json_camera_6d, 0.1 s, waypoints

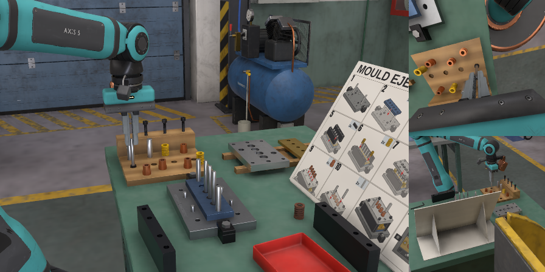R -170 8 1015, 1 94 34, -96 10 -27, 6. Camera 431, -1 -94 -34
{"arm": {"position": [-0.170, 0.008, 1.015], "rotation": [0.289, 0.319, -0.903, -0.957, 0.102, -0.270], "gripper": 0.006}}

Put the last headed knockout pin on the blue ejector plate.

{"arm": {"position": [-0.167, -0.010, 1.005], "rotation": [0.281, 0.315, -0.907, -0.960, 0.098, -0.263], "gripper": 0.000}}
